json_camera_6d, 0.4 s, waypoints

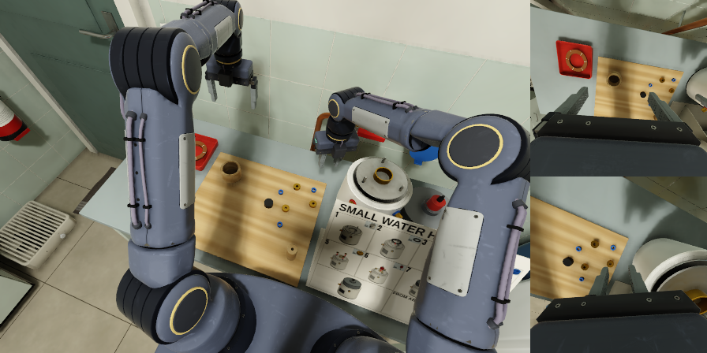R 192 -42 793, 0 57 82, 99 -10 7, 36. L -90 -221 755, 0 56 83, 96 22 -15, 110. Base. Head 20 56. Camera 812, 0 -56 -83
{"right": {"position": [0.192, -0.042, 0.793], "rotation": [-0.121, -0.818, 0.563, 0.993, -0.101, 0.067], "gripper": 0.036}, "left": {"position": [-0.090, -0.221, 0.755], "rotation": [0.271, -0.794, 0.544, 0.963, 0.224, -0.151], "gripper": 0.110}, "base": [0.000, 0.000, 0.000], "head": [0.345, 0.971]}

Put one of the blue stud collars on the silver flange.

{"right": {"position": [0.173, 0.021, 0.896], "rotation": [-0.330, -0.780, 0.532, 0.944, -0.274, 0.184], "gripper": 0.036}, "left": {"position": [-0.090, -0.221, 0.755], "rotation": [0.271, -0.794, 0.545, 0.963, 0.225, -0.150], "gripper": 0.110}, "base": [0.000, 0.000, 0.000], "head": [0.343, 0.970]}
